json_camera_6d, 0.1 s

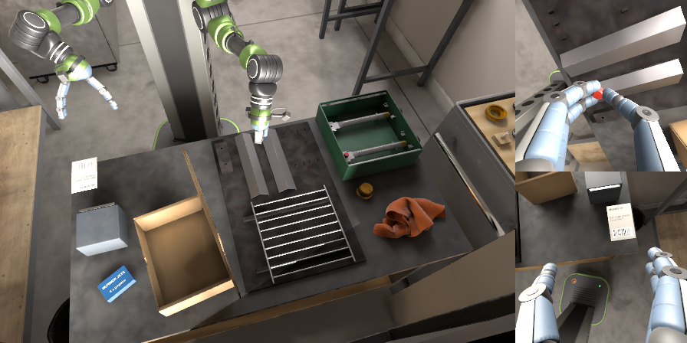R -498 -185 991, 10 86 50, -98 18 -11, 126, tips 0 -75 146, 12 74 147, -12 74 147. L 11 -115 1066, 2 43 90, -17 89 -42, 3, tips 0 9 145, 12 -10 145, -12 -11 146. Base. Camera 982, 0 -51 -86
{"right": {"position": [-0.498, -0.185, 0.991], "rotation": [0.181, 0.480, -0.858, -0.978, 0.178, -0.107], "gripper": 0.126, "thumb": [0.000, -0.075, 0.146], "index": [0.012, 0.074, 0.147], "middle": [-0.012, 0.074, 0.147]}, "left": {"position": [0.011, -0.115, 1.066], "rotation": [0.984, 0.150, -0.092, -0.175, 0.892, -0.417], "gripper": 0.003, "thumb": [0.000, 0.009, 0.145], "index": [0.012, -0.010, 0.145], "middle": [-0.012, -0.011, 0.146]}, "base": [0.000, 0.000, 0.000]}

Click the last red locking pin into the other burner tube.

{"right": {"position": [-0.498, -0.186, 0.991], "rotation": [0.182, 0.480, -0.858, -0.978, 0.177, -0.108], "gripper": 0.126, "thumb": [0.000, -0.075, 0.146], "index": [0.012, 0.074, 0.147], "middle": [-0.012, 0.074, 0.147]}, "left": {"position": [0.078, -0.141, 1.063], "rotation": [0.992, 0.103, -0.069, -0.123, 0.877, -0.464], "gripper": 0.000, "thumb": [0.000, -0.001, 0.140], "index": [0.012, -0.003, 0.143], "middle": [-0.012, 0.000, 0.142]}, "base": [0.000, 0.000, 0.000]}
